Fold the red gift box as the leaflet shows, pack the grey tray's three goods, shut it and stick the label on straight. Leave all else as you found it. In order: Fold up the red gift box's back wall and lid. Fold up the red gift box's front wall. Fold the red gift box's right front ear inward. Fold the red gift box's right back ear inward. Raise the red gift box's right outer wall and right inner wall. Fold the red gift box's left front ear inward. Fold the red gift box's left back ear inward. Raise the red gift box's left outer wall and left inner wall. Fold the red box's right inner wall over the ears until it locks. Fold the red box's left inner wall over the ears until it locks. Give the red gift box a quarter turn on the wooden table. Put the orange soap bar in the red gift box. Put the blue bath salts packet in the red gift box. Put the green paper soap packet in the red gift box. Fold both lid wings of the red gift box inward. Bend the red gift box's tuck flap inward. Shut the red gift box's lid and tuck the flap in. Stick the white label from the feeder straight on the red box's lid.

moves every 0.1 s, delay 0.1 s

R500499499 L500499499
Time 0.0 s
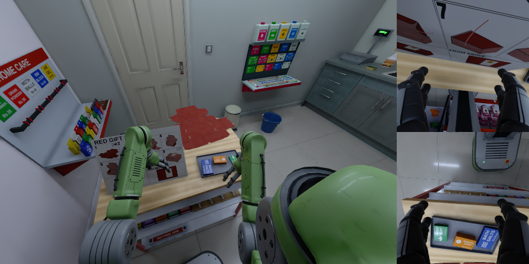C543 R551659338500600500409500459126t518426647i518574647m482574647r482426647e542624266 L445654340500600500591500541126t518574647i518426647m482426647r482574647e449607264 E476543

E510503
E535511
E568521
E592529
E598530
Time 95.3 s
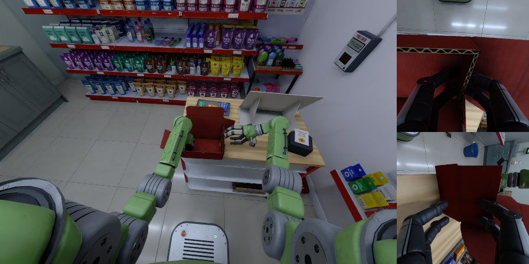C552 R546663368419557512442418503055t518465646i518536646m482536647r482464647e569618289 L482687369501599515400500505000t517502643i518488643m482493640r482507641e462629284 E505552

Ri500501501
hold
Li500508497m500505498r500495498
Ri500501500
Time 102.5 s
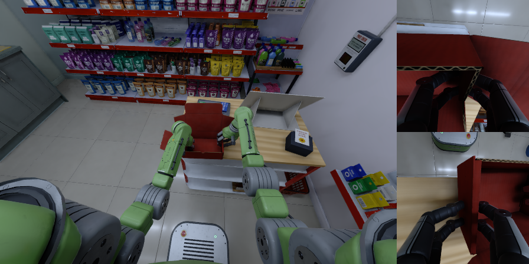C552 R538677367473596501404473505004t519497642i518517644m482516644r482496642e553619289 L482686368502596529400500506000t518502643i518487643m482493641r482508641e461633276 E505552

R501498498500500507500
R501498499500499506500t500511494i500474486m500474486r500521488
R501498499500499504500
hold
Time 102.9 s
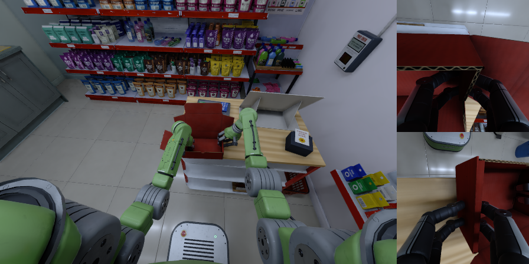C552 R538677367465594502407465505004t519498641i518517644m482517644r482496642e555619288 L482686368502596529400500506000t518502643i518487643m482493641r482508641e461633276 E505552

hold
R500500499499499498500
R500501499499499495500i500473485m500473485r500520489 L500501499
R499503499499500491500
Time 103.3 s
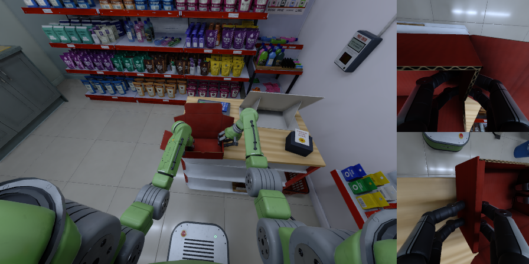C552 R539677367466594502406465505004t519498642i518517644m482517644r482496642e555619288 L482686368502596528400500506000t518502643i518487643m482493641r482508641e461633276 E505552

R499505499499500489500
R499506499499500487500
R499506499499500487500
R499507499500500487500
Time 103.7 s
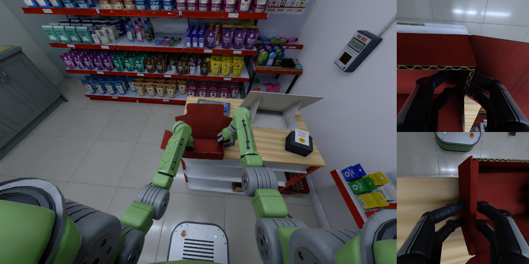C552 R539679367481598501402481505004t519496642i518516643m482516643r482496642e551619289 L482686368501596529400500506000t518502643i518487643m482493641r482508641e461633276 E505552

R499509499500500488500t500513493i500476488m500476488
R499512499499500491500
R500514499499500494500
Rt500515491i500477490m500477489r500524484
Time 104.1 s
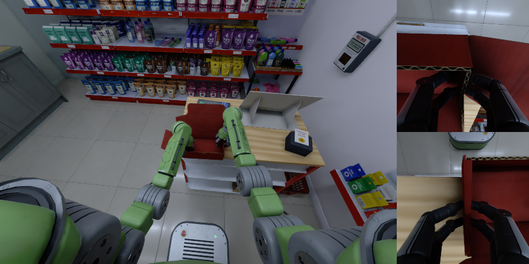C552 R539680368497600501400497505003t519496642i518515642m482515642r482496642e547619291 L482686369502596529400500506000t518502643i518487643m482493641r482508641e461634277 E505552

R501514498499500498500
hold
hold
R500517498498500494500
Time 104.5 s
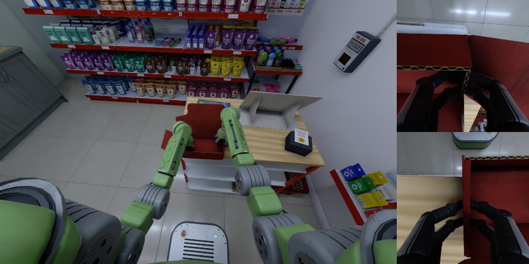C552 R539680368500600501400500505003t519496642i518515642m482515642r482496642e546619292 L482686369501596529400500506000t518502643i518487643m482493641r482508641e461634278 E505552

R499521498498500489500
R500521498498501491500
hold
Ri500479491m500479491
